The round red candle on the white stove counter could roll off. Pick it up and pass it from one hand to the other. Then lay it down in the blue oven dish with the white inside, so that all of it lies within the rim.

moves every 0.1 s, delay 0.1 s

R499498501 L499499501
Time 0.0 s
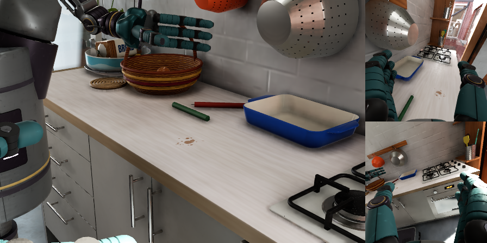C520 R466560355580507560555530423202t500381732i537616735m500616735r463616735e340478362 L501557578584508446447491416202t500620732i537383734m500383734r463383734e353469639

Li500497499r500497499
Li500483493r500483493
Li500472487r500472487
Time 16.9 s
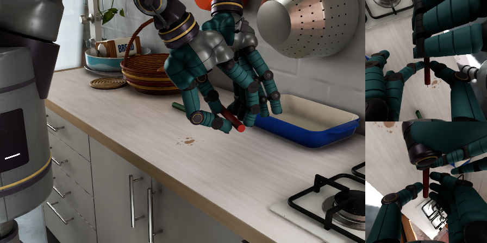C520 R529590501550585517581447524019t500475731i537523734m500522734r463521734e423426466 L528589521498590456404486476012t500525732i537376733m500484734r463376732e465468640

Lt500501500m500499500
Lt500501500m500498500
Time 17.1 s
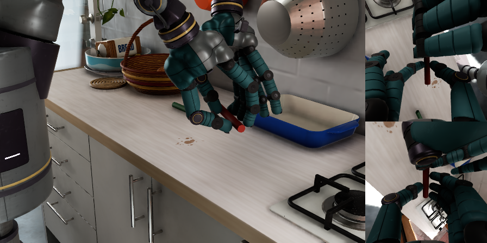C520 R529590501550585517581447524015t500478731i537522734m500521734r463520734e423426466 L528589521498590456404486476015t500527733i537376733m500483735r463376732e465468640

Ri500489497m500490497r500491497 Lt500501499m500498499
Lt500502499m500497499
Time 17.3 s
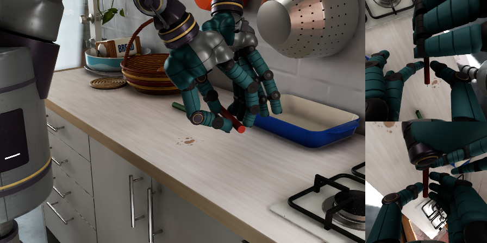C520 R529590501550585517581447524015t500478731i537521734m500520734r463520734e423426466 L528589521498590455404486476017t500527732i537376733m500482734r463376732e465469640

Lt500509499i500483491m500489500r500483492
Lt500512500i500474486m500486501r500475486
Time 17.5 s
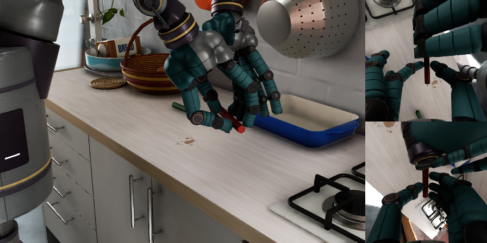C520 R529590501550585517581447524014t500477731i537520734m500520734r463520734e423426466 L528589521498590455404486476023t500530732i537373731m500479734r463372731e465469640

Lt500508500i500470481m500488501r500476486
Lt500502500i500479485r500481487
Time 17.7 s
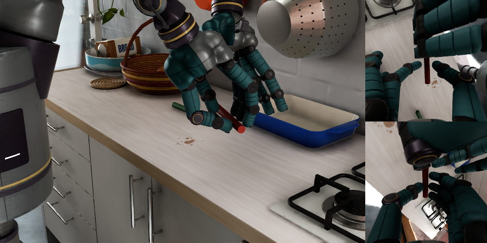C520 R529590501550585517581447525014t500477731i537520734m500520734r463519734e423426466 L528589521498590455404486476040t500537732i537352719m500469735r463353720e465469640

Li500486489r500485488
Li500492493r500490491
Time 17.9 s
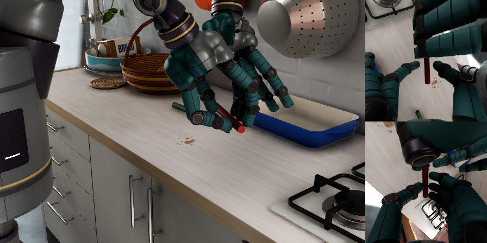C520 R529590501550585517581447525014t500477731i537520734m500520734r463519734e423426466 L528589521498590455404486476042t500537732i537341711m500467735r463343713e465469640

L498495503i500495496r500493494
L498488508
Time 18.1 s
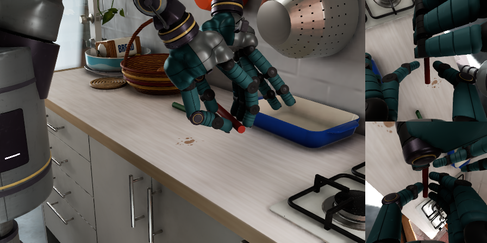C520 R529590501550585517581447525014t500477731i537520734m500520734r463519734e423426466 L528588521498590456404486476041t500536732i537337708m500467735r463338708e464468640

R502498503 L499478516499499500500
R508498507500499499500 L499469524498498500500
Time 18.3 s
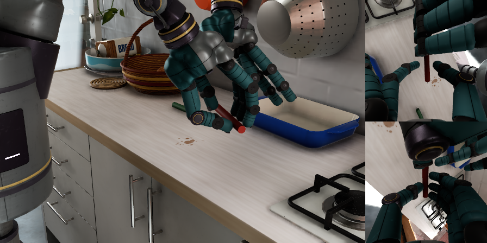C520 R530590501550585517581447525014t500477731i537520734m500520734r463519734e423427466 L528585524499589455404486476041t500536732i537336707m500467735r463336707e460467641

R518499513501497498500 L497464532498497500500
R529500519501496496500 L493464537497496500500
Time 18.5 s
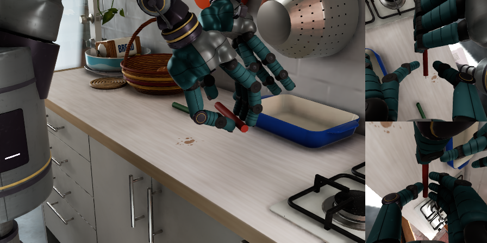C520 R533591504550584519580446526014t500477731i537520734m500520734r463519734e425429466 L528577530500589454404487474041t500536732i537336707m500467735r463336707e452465644

R537500522501495495500 L485474539497495500500
R541499526501494495500 L474489541498495500500e443502517
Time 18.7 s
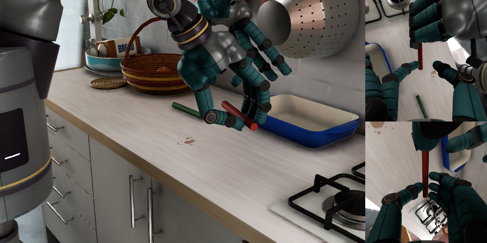C520 R541591508552583521578444528014t500477731i537520734m500520734r463519734e428433468 L526571538503588453405488470041t500536732i537336707m500467735r463336707e440464648

R542498527501494494500 L467505540499494499500e441503514
R543497527501495493500 L463516537501495499500
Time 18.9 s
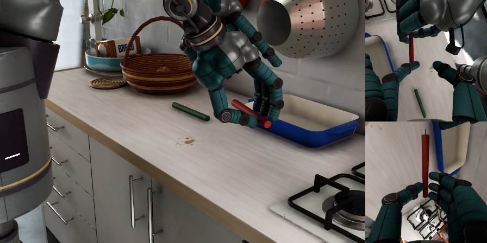C520 R550591514553582524575442532014t500477731i537520734m500520734r463519734e432438469 L519572546507588453406489466041t500536732i537336707m500467735r463336707e427464651

R543497527501495493500 L465521535502495499500
R543497527501494493500 L470521535502495499500
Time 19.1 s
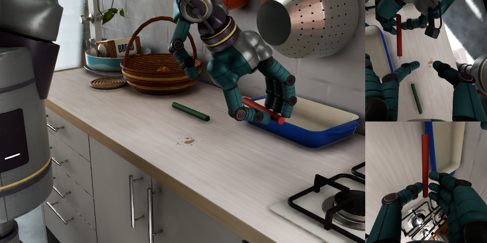C520 R559591520554580526572440534014t500477731i537520734m500520734r463519734e436444472 L512576553510588454408491463041t500536732i537336707m500467735r463336707e415464652

R543499527502494493500 L478514535502496499500
R543500526502495493500 L488502533502497499500
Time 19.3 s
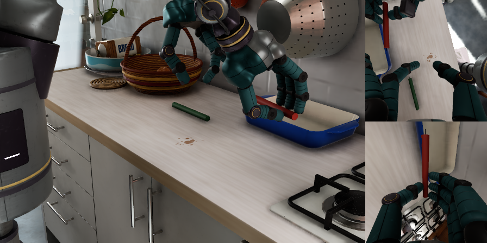C520 R568591526555578529569438537014t500477731i537520734m500520734r463519734e439451473 L507580561513588455409493459041t500536732i537336707m500467735r463336707e405466653

R542501526502495493500 L496494526502497500500
R540503524501495493500 L500492518
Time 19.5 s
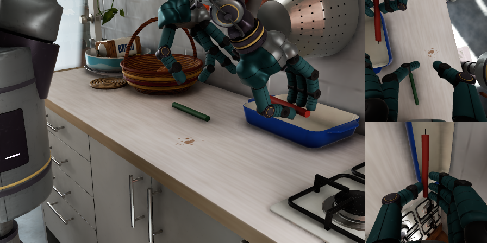C520 R577592532556576532566436539014t500477731i537520734m500520734r463519734e443459475 L507579567516589456410495457041t500536732i537336707m500467735r463336707e398466652

R536504521502496493500 L501494509501499501500
R530504518502497493500 L501496504
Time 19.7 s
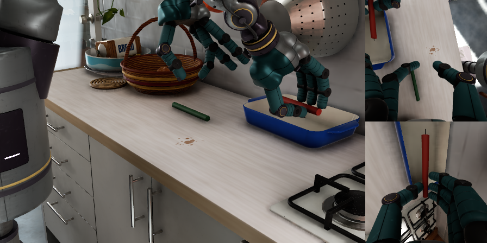C520 R585593537557575534562434541014t500477731i537520734m500520734r463519734e446468477 L507578569515589457410494456041t500536732i537336707m500467735r463336707e397466652

R521503513502497494500
R513501509
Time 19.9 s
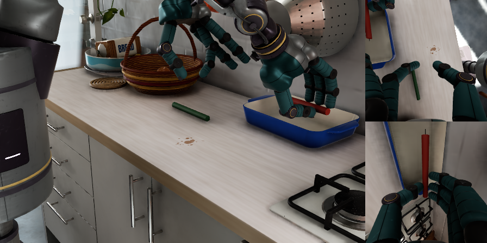C520 R591595540558573536560432542014t500477731i537520734m500520734r463519734e448474478 L507578569515589457410494456041t500536732i537336707m500467735r463336707e398465652

R507499504501499496500
R502498502
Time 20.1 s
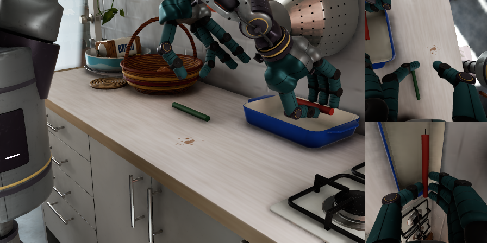C520 R593595541559572537558431543014t500477731i537520734m500520734r463519734e449477478 L507578569515589457410494456041t500536732i537336707m500467735r463336707e398465652

hold
hold
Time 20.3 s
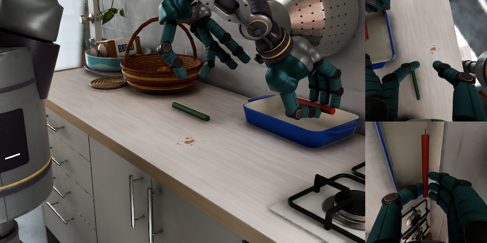C520 R593595541560571537557430543014t500477731i537520734m500520734r463519734e449477477 L507578569515589457410494456041t500536732i537336707m500467735r463336707e398465652

hold
R507500505501500499500
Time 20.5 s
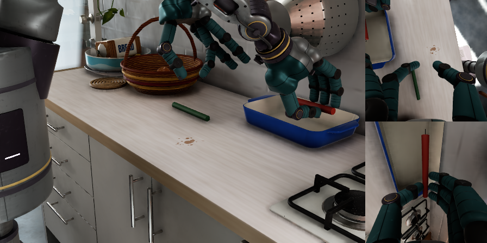C520 R593595541560571537557430542014t500477731i537520734m500520734r463519734e449477477 L507578569515589457410494456041t500536732i537336707m500467735r463336707e398465652

R515502510503500499500
R521507521504500499500
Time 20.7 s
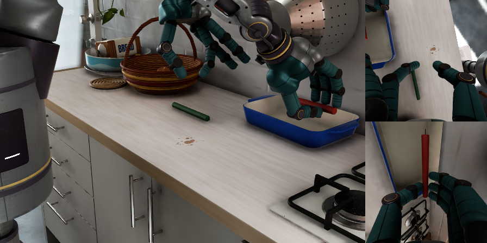C520 R596596543560570538557429541014t500477731i537520734m500520734r463519734e450482479 L507578569515589457410494456041t500536732i537336707m500467735r463336707e398465652

R523510528505500497500
R519518532504501496500
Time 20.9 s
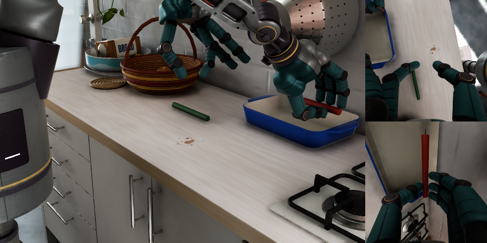C520 R601598549560569541557428540014t500477731i537520734m500520734r463519734e451492483 L507578569515589457410494456041t500536732i537336707m500467735r463336707e398465652

R515525528502503495500
R507529522498506496500
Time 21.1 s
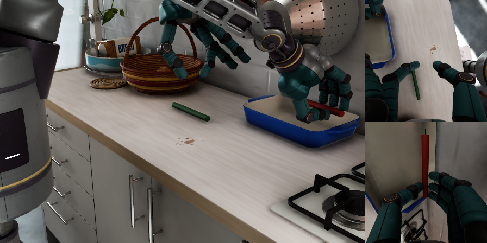C520 R605603555561568541556426538014t500477731i537520734m500520734r463519734e452503490 L507578569515589457410494456041t500536732i537336707m500467735r463336707e398465652

R500527516494509497500
R495517509493509499500
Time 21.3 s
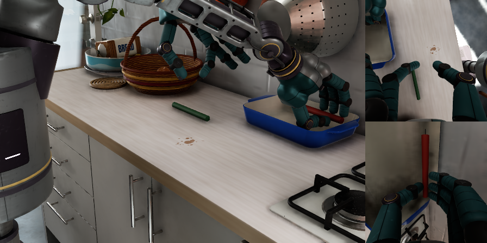C520 R606610558564568535557427537014t500477731i537520734m500520734r463519734e450507498 L507578569515589457410494456041t500536732i537336707m500467735r463336707e398465652

R492507503493508501500
R493501498494506501500
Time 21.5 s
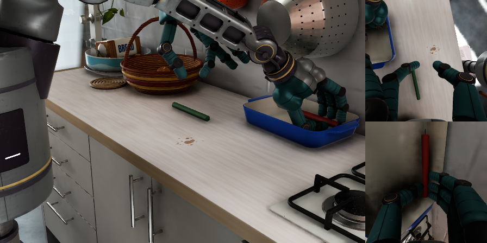C520 R605613558565570529560429537014t500477731i537520734m500520734r463519734e449507504 L507578569515589457410494456041t500536732i537336707m500467735r463336707e398465652

R494500498495504501500
hold
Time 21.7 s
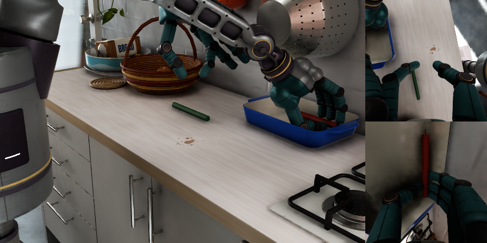C520 R604613558565571525561430537014t500477731i537520734m500520734r463519734e448505507 L507578569515589457410494456041t500536732i537336707m500467735r463336707e398465652

R497501499498501501500
R497501499
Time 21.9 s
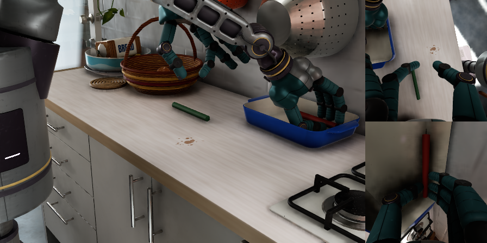C520 R604613558565572524562431538014t500477731i537520734m500520734r463519734e448505508 L507578569515589457410494456041t500536732i537336707m500467735r463336707e398465652

hold
R497500500t500512496i500492497m500493498r500493498
